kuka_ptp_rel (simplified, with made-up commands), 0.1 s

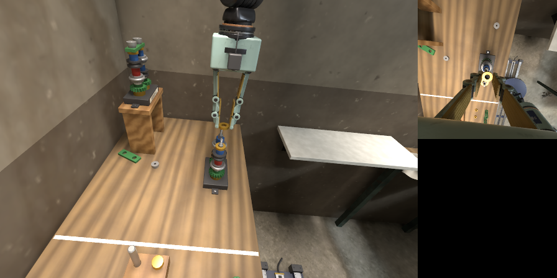R joints -12 30 102 4 52 39, 728 166 243, -9 3 -100, -48 -88 1, 32. Torso joints 143. Base. Camera 301 462 566, 68 -39 -62, -44 -89 8

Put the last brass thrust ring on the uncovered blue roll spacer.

PTP_REL {A1 0.00, A2 0.06, A3 -0.11, A4 -0.01, A5 0.03, A6 0.01}
GRIP(19.6)
